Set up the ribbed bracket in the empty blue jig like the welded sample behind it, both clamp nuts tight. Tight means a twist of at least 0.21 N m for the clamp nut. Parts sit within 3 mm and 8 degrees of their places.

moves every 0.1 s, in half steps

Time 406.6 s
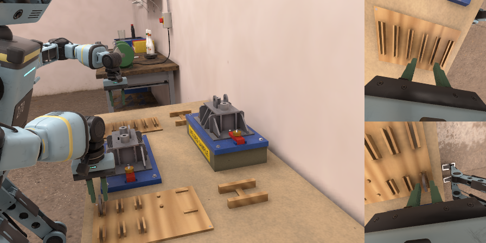C519 R434624444499600500403499476023e406550374 L416603621500600500403500476043e346534649

R500524500
R500516500
hold
hold
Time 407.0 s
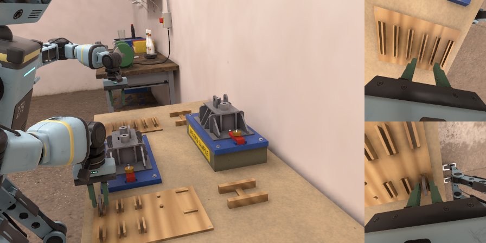C519 R434627444499600500403499476023e406551374 L416603621500600500403500476043e346534649

R500500500500500500477
hold
hold
hold
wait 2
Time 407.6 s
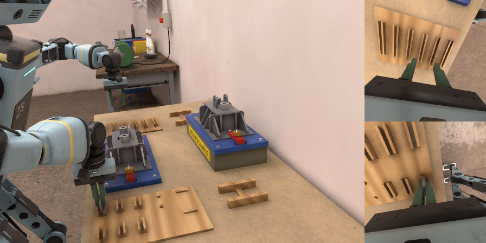C519 R434627444499600500403499476006e406551374 L416603621500600500403500476043e346534649

R498488499
R500472500
R500448503
R500428510
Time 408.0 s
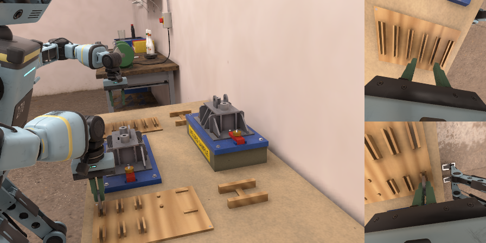C519 R434621444500600500403500476006e406549374 L416603620500600500403500476043e346534649

R500436548e540490524
R500456591e581506559
R501466612e597514581
R501468615e592512593
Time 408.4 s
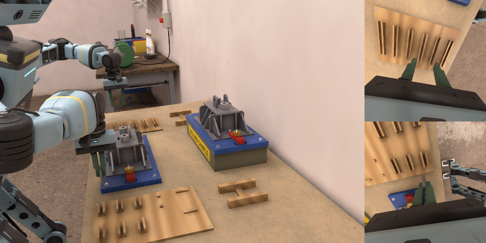C519 R434609460500600499403500476006e420549384 L416603621500600500403500476043e346534649

R501468615e585510599
R501468615501500498500e576504608
R500468614e566498610
R501470612e554494613
